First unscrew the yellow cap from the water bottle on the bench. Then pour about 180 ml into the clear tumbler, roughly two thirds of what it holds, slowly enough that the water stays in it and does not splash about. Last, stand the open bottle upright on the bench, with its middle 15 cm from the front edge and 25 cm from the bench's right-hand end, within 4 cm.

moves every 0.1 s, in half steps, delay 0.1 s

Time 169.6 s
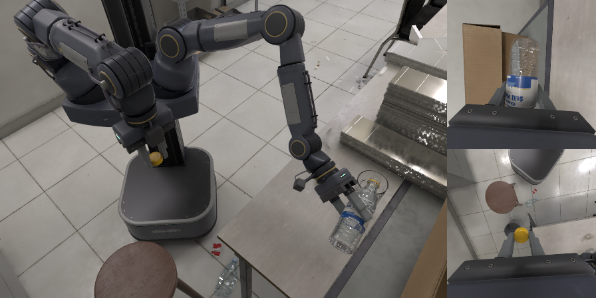C548 R451631367500600500575500566030e393574421 L571677350551538422477593530056e527597448

L498494501498500501500
hold
hold
L497494504499500503500
hold
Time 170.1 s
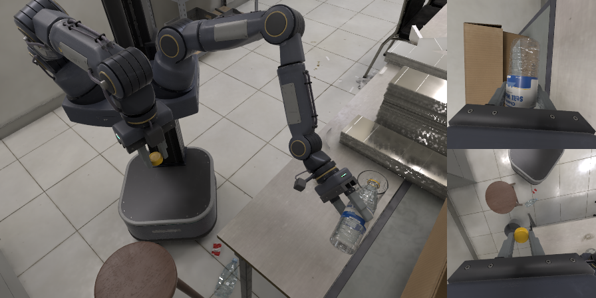C548 R451631367500600500575500566030e393574421 L571676350550537422476593529056e528597448

L498492501
L498494501498498501500
hold
L498494501
hold
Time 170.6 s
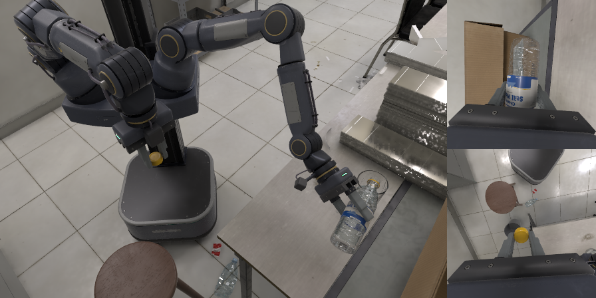C548 R451631367500600500575500566030e393574421 L571676350550538422474592528056e528597449

L498494501498500501500
L499494503
L499494503
L499494503498498501500
hold
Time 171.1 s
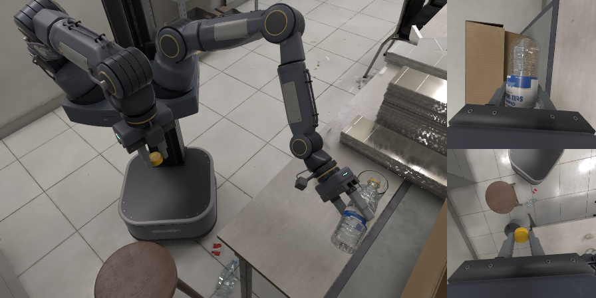C548 R451631367500600500575500566030e393574421 L571675349550538422474592528056e528597449

L496494502
L498494501498500501500
L498494501
hold
L498494501498500501500
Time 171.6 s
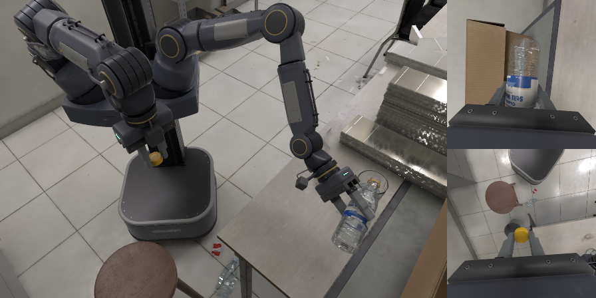C548 R451631367500600500575500566030e393574421 L571675349550538422472592527056e528597449

hold
hold
L497494504
L499494503498498501500
hold
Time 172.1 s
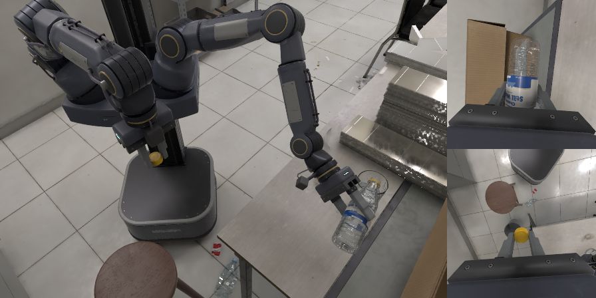C548 R451631367500600500575500566030e393574421 L571675349550538422472592526056e528597449

L498494501499500503500
hold
hold
hold
hold
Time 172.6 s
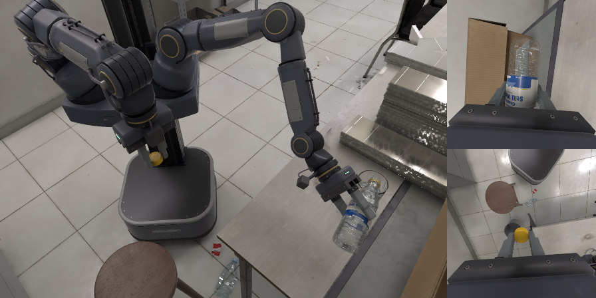C548 R451631367500600500575500566030e393574421 L572674349550538422470592526056e528597449

L498494501498498501500
L498492501497498504500
L498492501
L499494503498500501500
L499494503
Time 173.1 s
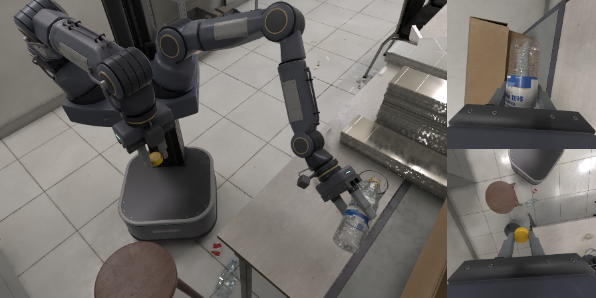C548 R451631367500600500575500566030e393574421 L572674349550538422468592525056e528596450

L499494503498498501500
hold
L498494501
L498494501498500501500
hold
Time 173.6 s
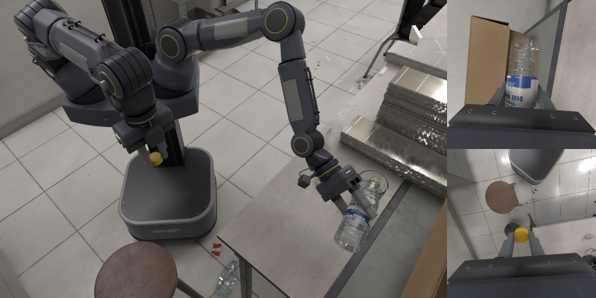C548 R451631367500600500575500566030e393574421 L572673349551538422467592524056e528596450

L499496503
hold
L498494501498500501500
hold
L497500504503500496500
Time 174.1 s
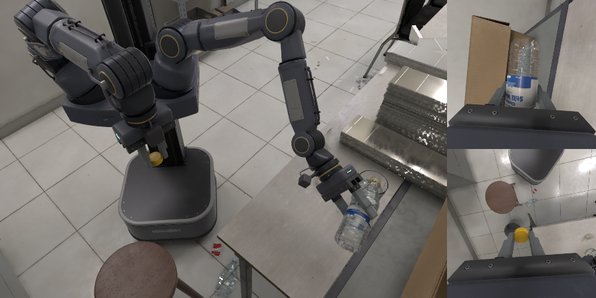C548 R451631367500600500575500566030e393574421 L572673349550538422466591523056e528597450

L493506504506504490500
L489514506509508484500
L489520509512510480500
L490520510513510479500
L490514510513510479500
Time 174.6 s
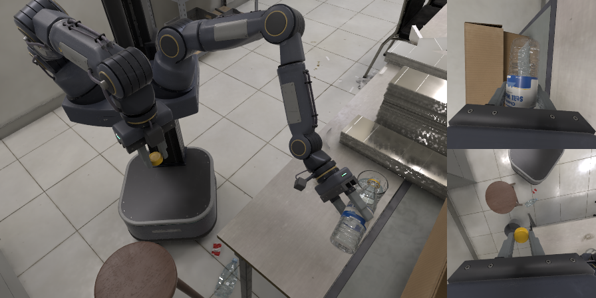C548 R451631367500600500575500566030e393574421 L571677350550537422478593530056e528598448

L491512509515510478500
L494512510513510479500
L495510512512510480500
L496508514512510480500
L498502508507506487500
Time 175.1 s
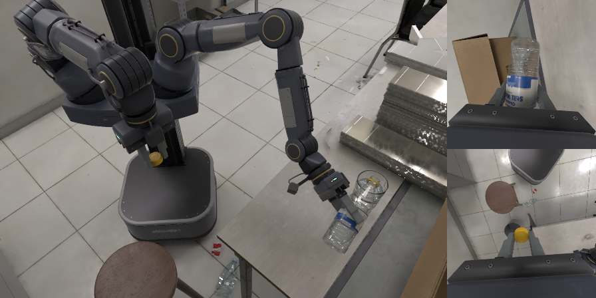C548 R451631367500600500575500566030e393574421 L569681352550538422500590544056e526598445

L497498504503502496500
hold
hold
hold
hold
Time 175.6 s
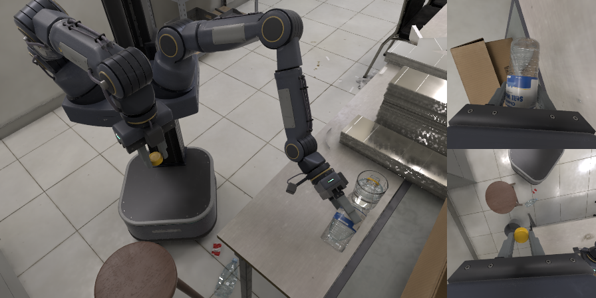C548 R451631367500600500575500566030e393574421 L569682353550538422507588547056e526597445

hold
hold
hold
hold
hold
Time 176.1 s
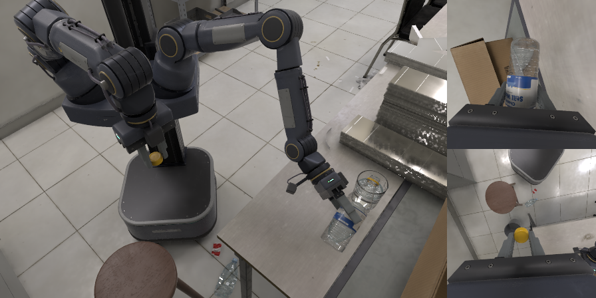C548 R451631367500600500575500566030e393574421 L569682353550538422506588547056e526597445

hold
hold
hold
hold
hold
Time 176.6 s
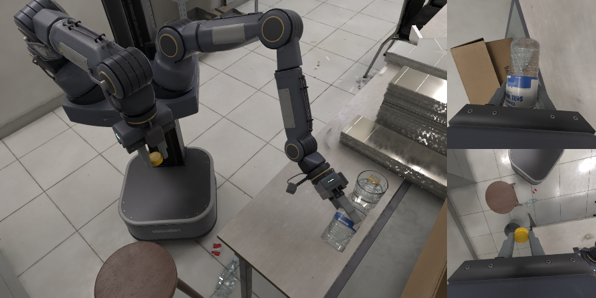C548 R451631367500600500575500566030e393574421 L569682353550538422506588547056e526597445

hold
hold
L496492505502502495500
L493490508506504490500
L489486513509506484500
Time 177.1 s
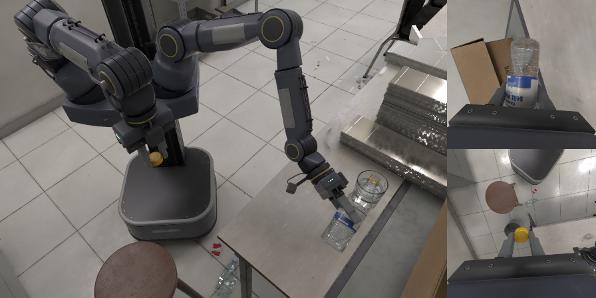C548 R451631367500600500575500566030e393574421 L569682354551538422509587548056e525596445

L485484518513510479500
L483482523518510474500
L483478523519512472500
L482480521517512472500
L480484522519512472500
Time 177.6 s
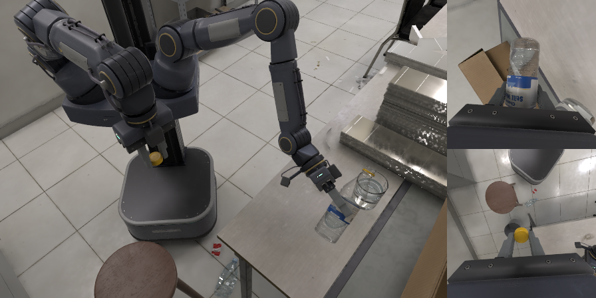C548 R451631367500600500575500566030e393574421 L566678358552538423530576558056e522589443

L481486524519510472500
L480486522519512472500
L483488523519512472500
L483490523520512473500
L482490521518512474500
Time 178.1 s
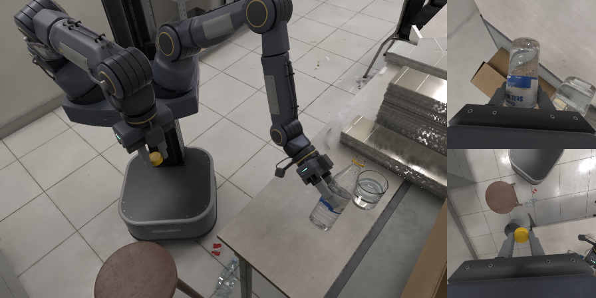C548 R451631367500600500575500566030e393574421 L561675364553538424555552565056e516583441

L482492521517512472500
L483494523519510472500
L483496523520510473500
L481498524520512473500
L483500523520512473500
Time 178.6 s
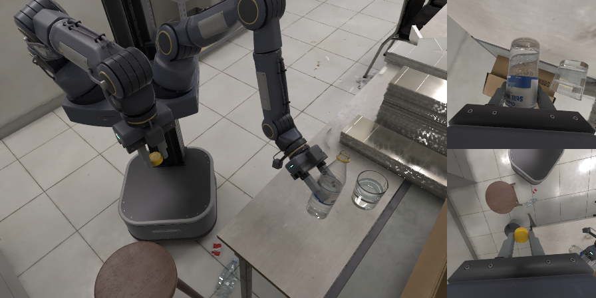C548 R451631367500600500575500566030e393574421 L556674370555538425574520564056e511578438

L485502518515510478500
L487506514511508483500
L491510509508504489500
L494514506
L497516504
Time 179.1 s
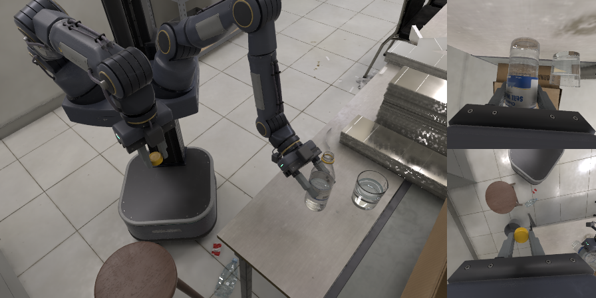C548 R451631367500600500575500566030e393574421 L553676374555537426580501560056e509579435

L497516504
L499512503
L498506501
hold
hold
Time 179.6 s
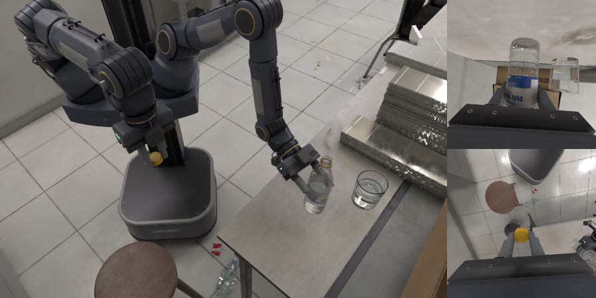C548 R451631367500600500575500566030e393574421 L553680374556537426580500560056e510582433

L498496501500500500500
hold
hold
hold
hold
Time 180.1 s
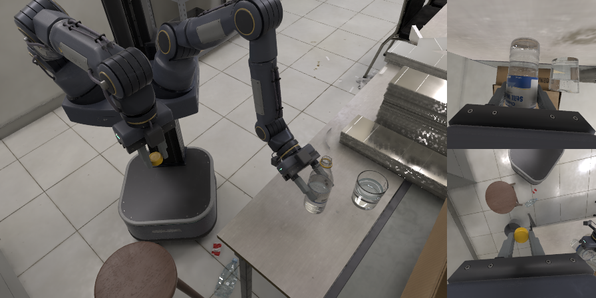C548 R451631367500600500575500566030e393574421 L553680374556537426580500560056e510582433

hold
hold
hold
L499496503500500500527
hold
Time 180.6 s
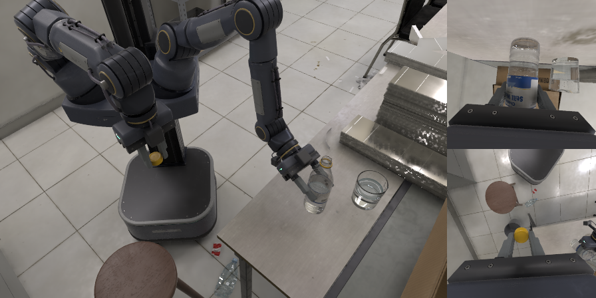C548 R451631367500600500575500566030e393574421 L553680374556537426580500560056e510582433

hold
L496498502
L496498502
hold
hold
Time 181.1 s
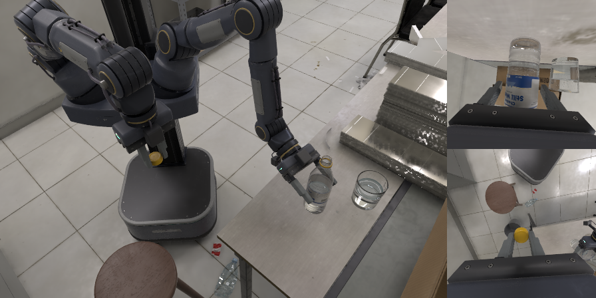C548 R451631367500600500575500566030e393574421 L553680374556537426580500560083e510582433

R504504507498498496500 L495498507
R513516511494498494500 L488496516
R527534520489494488500 L479488528
R543552529483490482500 L469480540
R553562535481488478500 L462470551
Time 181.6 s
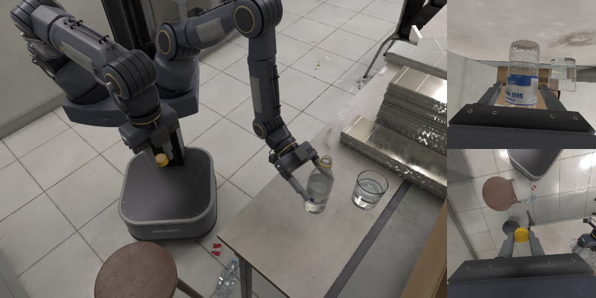C548 R456637370507600494573499569030e391569424 L550679379556538426580500560083e510579435

R559568536480488477500 L457462555
R561572532480488477500 L453454560
R562572521482490480500 L453450560
R564578513483492482500 L461454553
R566576505484492484500 L474466535
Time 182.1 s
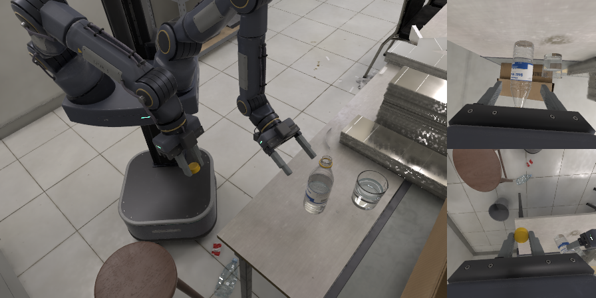C548 R473657378527594479565499576030e396571426 L538667394556538426580500560083e506566445

R564578499487492484500 L484480520
R562578496488494486500
R557574491490496490500
R551570485493496492500
R543566479495498496500
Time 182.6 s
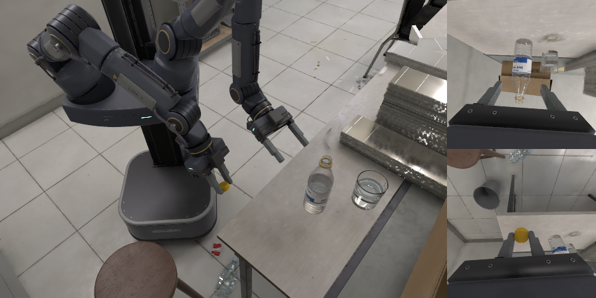C548 R489676377538588472560499580030e407584425 L536664397556538426580500560083e505564447

R537562475
R532556475
R527550478
R521540484
R514528488
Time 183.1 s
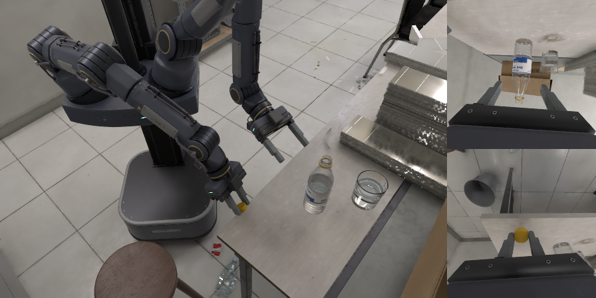C548 R499693371540587471559500580030e415606423 L536664397556538426580500560083e505564447

R508518493
R504512498
hold
R498500501
hold
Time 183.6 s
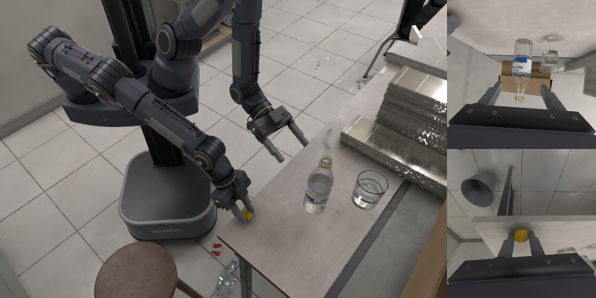C548 R502699369540587470560500580030e417615423 L536664397556537426580500560083e505564447

R498500501
R498500501500500500514
hold
hold
hold
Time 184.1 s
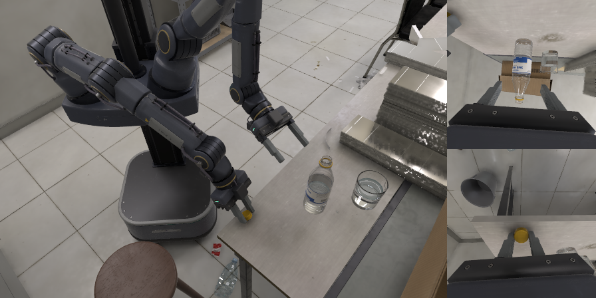C548 R502699369540587471560500580040e417615423 L536664397556537426580500560083e505564447

hold
R496490505
R490482508499500498505
R482466512
R472450520500500500507
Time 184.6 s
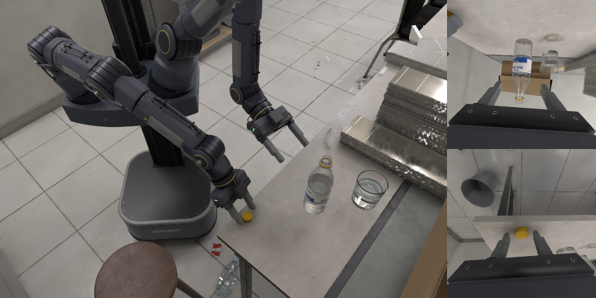C548 R501697369541586470560500580049e416609422 L536664397556537426580500560083e505564447

R460438531
R449432540500500500504
R442430543
R440434544
R449446540
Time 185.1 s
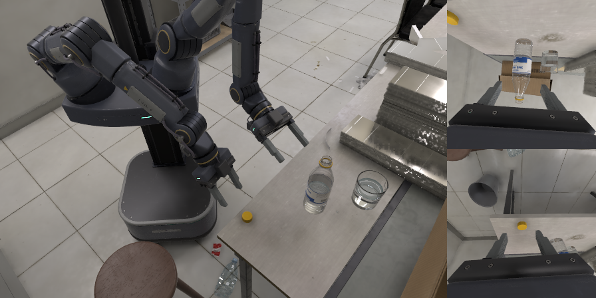C548 R488680379541586470560500580060e407581427 L536664397556537426580500560083e505564447

R463462527
R481480515
R492490507
hold
R498498501
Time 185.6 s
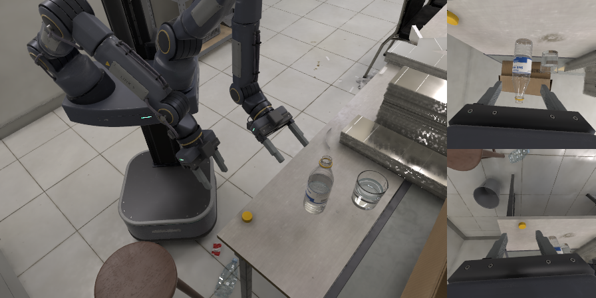C548 R482673384540586470560500580060e403574430 L536664397556537426580500560083e505564447

hold
hold
hold
R500498500
hold
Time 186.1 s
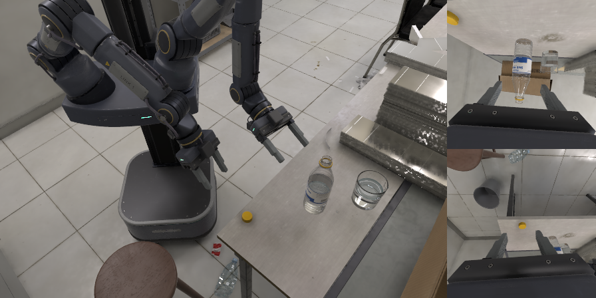C548 R482673383540587470560500580060e403574430 L536664397556537426580500560083e505564447

hold
hold
hold
hold
hold
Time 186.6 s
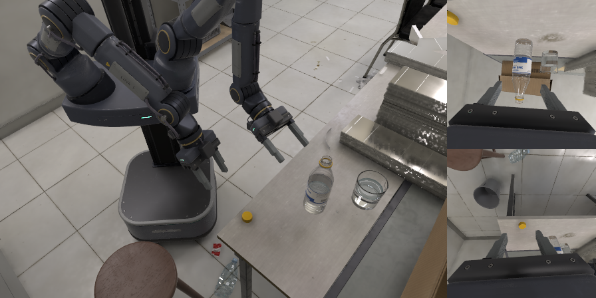C548 R482673383540587470560500580060e403574430 L536664397556537426580500560083e505564447

hold
hold
hold
hold
hold
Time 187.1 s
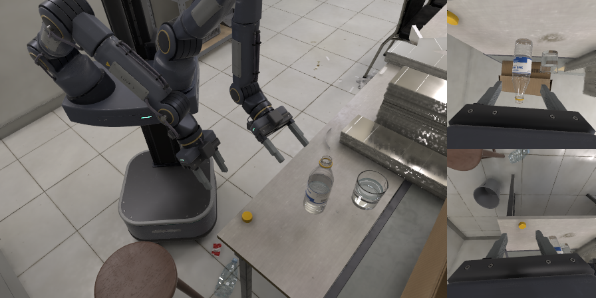C548 R482673383540587470560500580060e403574430 L536664397556537426580500560083e505564447

hold
hold
hold
hold
hold
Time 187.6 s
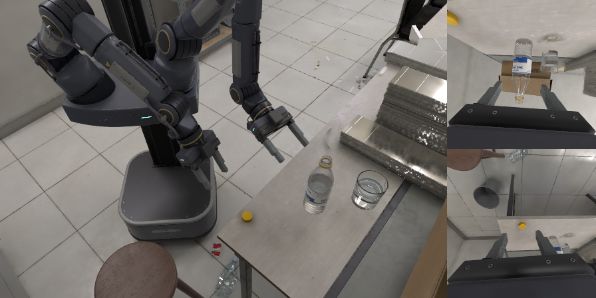C548 R482673383540587470560500580060e403574430 L536664397556537426580500560083e505564447

done
